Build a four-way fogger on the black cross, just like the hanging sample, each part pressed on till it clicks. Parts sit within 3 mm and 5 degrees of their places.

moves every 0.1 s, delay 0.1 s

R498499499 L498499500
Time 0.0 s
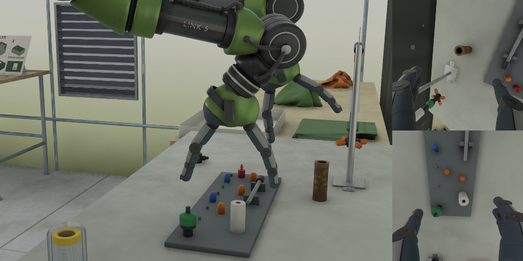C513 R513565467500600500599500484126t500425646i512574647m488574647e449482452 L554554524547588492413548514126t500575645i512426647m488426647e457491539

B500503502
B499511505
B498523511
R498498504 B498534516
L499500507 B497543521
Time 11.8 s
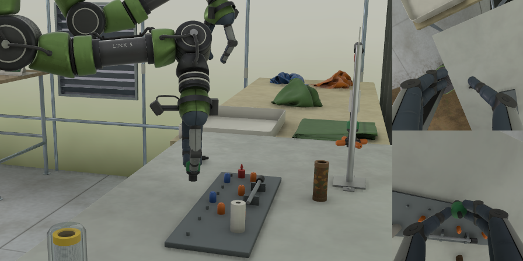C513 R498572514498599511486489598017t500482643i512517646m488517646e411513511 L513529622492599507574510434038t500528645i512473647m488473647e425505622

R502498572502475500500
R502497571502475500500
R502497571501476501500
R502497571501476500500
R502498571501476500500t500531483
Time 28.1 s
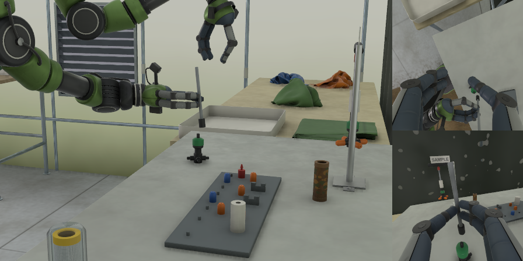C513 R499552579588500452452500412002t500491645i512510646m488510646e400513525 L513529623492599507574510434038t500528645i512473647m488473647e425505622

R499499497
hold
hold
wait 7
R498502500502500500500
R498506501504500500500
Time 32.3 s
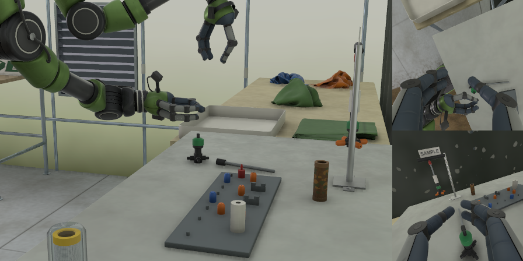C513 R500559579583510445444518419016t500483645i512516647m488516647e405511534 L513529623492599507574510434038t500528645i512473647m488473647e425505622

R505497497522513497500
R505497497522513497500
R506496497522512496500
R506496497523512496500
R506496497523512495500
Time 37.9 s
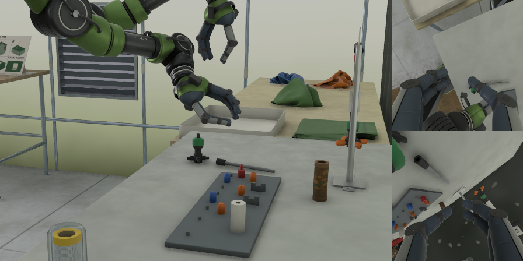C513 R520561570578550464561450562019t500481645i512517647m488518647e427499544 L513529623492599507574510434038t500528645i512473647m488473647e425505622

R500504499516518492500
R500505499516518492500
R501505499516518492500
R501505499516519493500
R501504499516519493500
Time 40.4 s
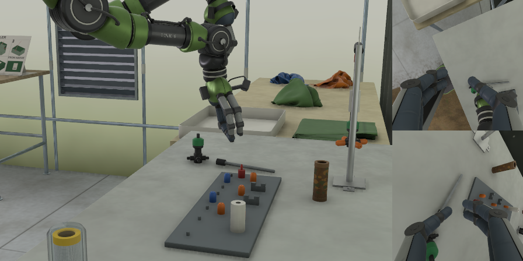C513 R522571570527584452516447417019t500481645i512517647m488518647e437497537 L513529623492599507574510434038t500528645i512473647m488473647e425506622

R500503498516520502500
R500503498516520502500
R500503498517519503500
R500503497517519503500
R500502497517519503500
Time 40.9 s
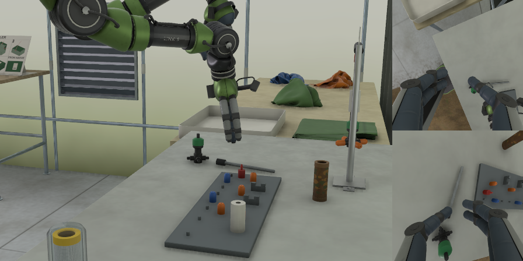C513 R522573570513593466492467406019t500481645i512517647m488518647e437498533 L513529623492599507574510434038t500528645i512473647m488473647e425506622

R500502497517519504500
R499503497517519504500
R500503498517519505500
R500503498516518505500
R500502498514515504500
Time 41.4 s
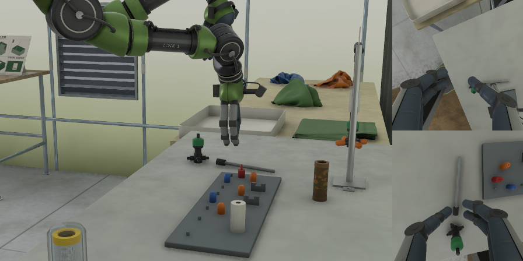C513 R522575570501599490466491407019t500481645i512517647m488518647e436501526 L513529622492599507574510434038t500528645i512473647m488473647e425506622

R499502498511512503500
R499501498
hold
hold
hold
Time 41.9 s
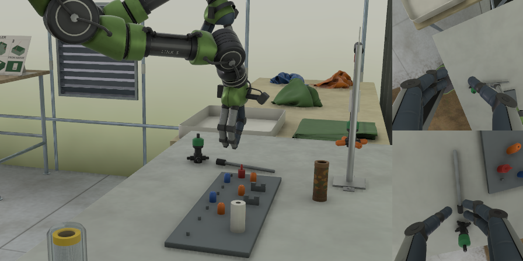C513 R522576569497600502454500411019t500481645i512517647m488518647e435502524 L513529622492599507574510434038t500528645i512473647m488473647e425506622

hold
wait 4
R498505499
R498512499
R498520498
R498525497
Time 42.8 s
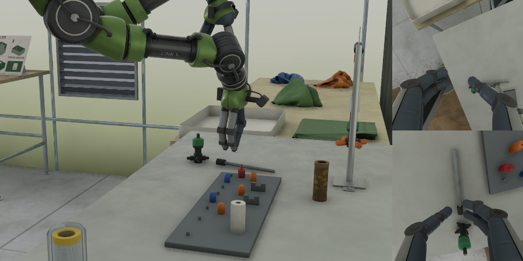C513 R522579569497600502454500411019t500481645i512517647m488518647e436501524 L513529622492599507574510434038t500528645i512473647m488473647e425506622

R498525497
R498523498
R498517499
R499511499
R498506500
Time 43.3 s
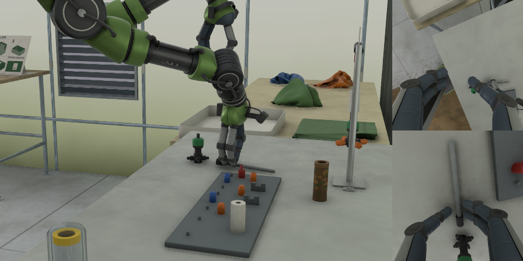C513 R522588569497600502454500411019t500481645i512517647m488518647e439499525 L513529622492599507574510434038t500528645i512473647m488473647e425506622

hold
R498501499500499500500
Rt500504500i500496500m500496500
Ri500495500m500495500
Rt500504500
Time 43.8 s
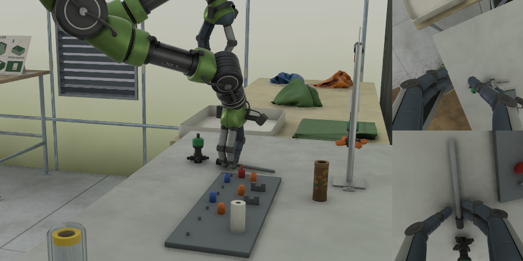C513 R522588568497600501455500411015t500483645i512516646m488515647e440499525 L513529622492599507574510434038t500528645i512473647m488473647e425505622

Rt500504500i500495500m500495500
Rt500504500i500495500m500495500
Rt500504500m500495500
Rt500504500i500496500m500495500
Rt500502500i500496500m500497500
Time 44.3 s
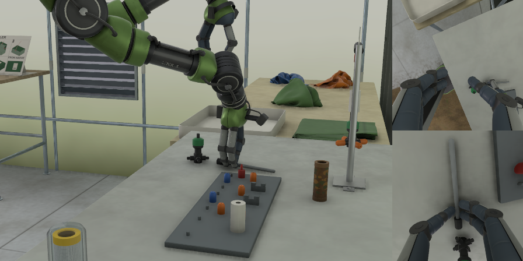C513 R522588569497600502455500411005t500488645i512510646m488510647e440499525 L513529622492599507574510434038t500528645i512473647m488473647e425505622

Rt500499500i500495500m500500499
Rt500504498i500497499m500496498
Rt500510496i500495498m500492497
R498501500t500514494i500492496m500490496
hold
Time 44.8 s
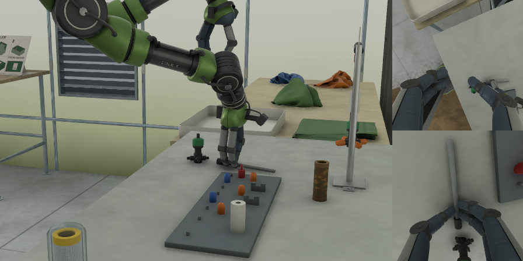C513 R522588568497600502455500411003t500489645i512509646m488508646e440499525 L513529622492599507574510434038t500528645i512473647m488473647e425505622

Rm500490496
hold
hold
R498496500
R498490500500500499500
R498484500501498495500
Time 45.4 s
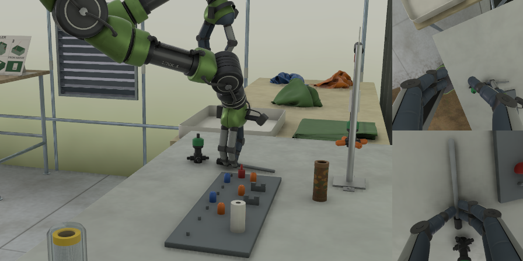C513 R522587569497600502455500411002t500489645i512509646m488508646e439499525 L513529622492599507574510434038t500528645i512473647m488473647e425506622

R497480500501495489500
R494479499501492484500
R493479500501490480500
R492480500501489478500
R492481501502489478500
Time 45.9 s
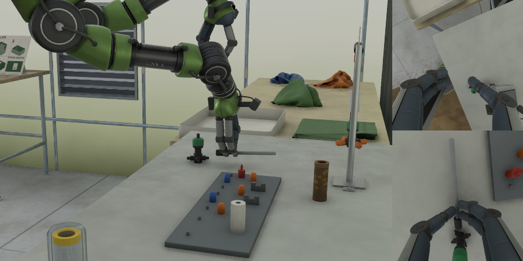C513 R521580569518598503465510407002t500489645i512509646m488508646e425507521 L513529622492599507574510434038t500528645i512473647m488473647e425506622

R491482501502489478500
R490483502502489477500
R488484502502489477500
R487485503501489477500
R486485503501490477500
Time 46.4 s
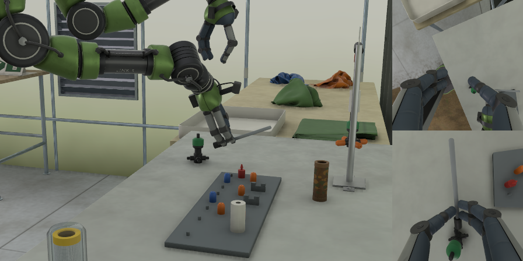C513 R518573570546588510485519403002t500489645i512509646m488508646e409513516 L513529622492599507574510434038t500528645i512473647m488473647e425505622

R486486503501490477500
R485487503502489477500
R485488503502489478500
R485488504502489478500
R485488504502489477500
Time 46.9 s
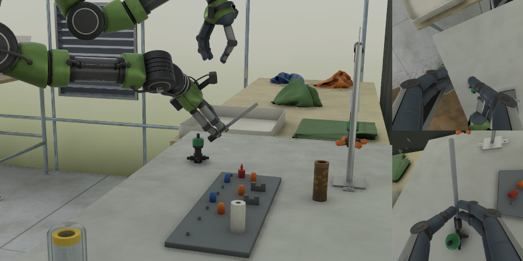C513 R513567572569570521506523403002t500489645i512509646m488508646e397515511 L513529622492599507574510434038t500528645i512473647m488473647e425505622

R485489504501489477500
R485489504501489477500
R485489504501489477500
R485489504502489477500
R485489504502489476500
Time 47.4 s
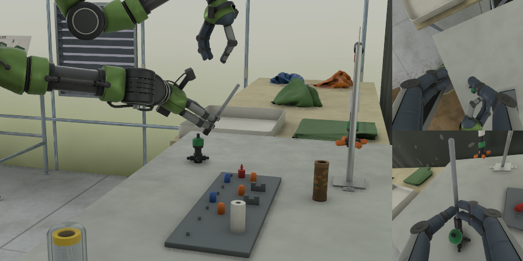C513 R507563574583545533528519406002t500489645i512509646m488508646e389516508 L513529622492599507574510434038t500528645i512473647m488473647e425505622

R485489504502489476500
R485490504502489476500
R485491504502489477500
R484495504501489477500
R485498504501490478500
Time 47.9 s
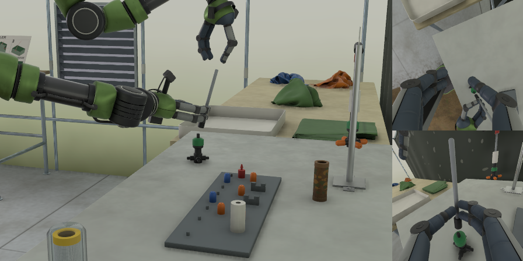C513 R501559576586517547546509412002t500489645i512509646m488508646e387516507 L513529622492599507574510434038t500528645i512473647m488473647e425505622

R488503503501491481500
R493505502501493485500
hold
hold
hold
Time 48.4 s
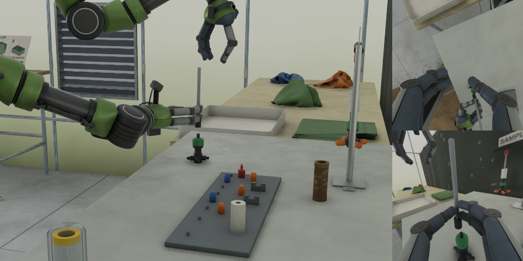C513 R499560578584501555555500416002t500489645i512509646m488508646e390516508 L513529622492599507574510434038t500528645i512473647m488473647e425505622

hold
Rt500511495i500491496
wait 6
R499503498499500500500
R500506497497500501500
R500510497496500501500
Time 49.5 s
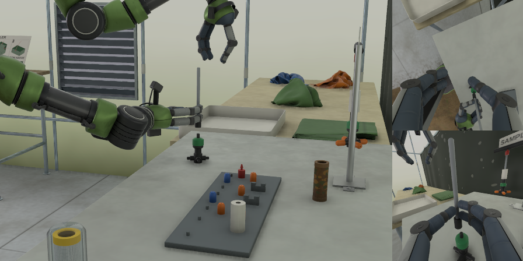C513 R499560578584501555555500416002t500489645i512508646m488508646e391516508 L513529622492599507574510434038t500528645i512473647m488473647e425505622

R500512497
R500513498
R499513499
R499510500
R499508500
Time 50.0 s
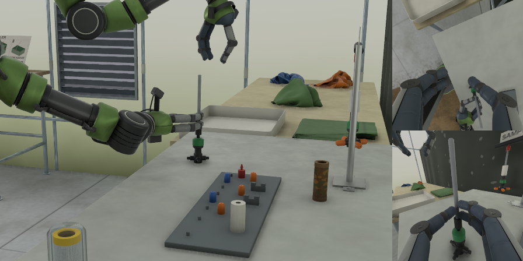C513 R499565577584503555555498416002t500489645i512508646m488508646e393516509 L513529622492599507574510434038t500528645i512473647m488473647e425505622

hold
hold
hold
hold
R499501500
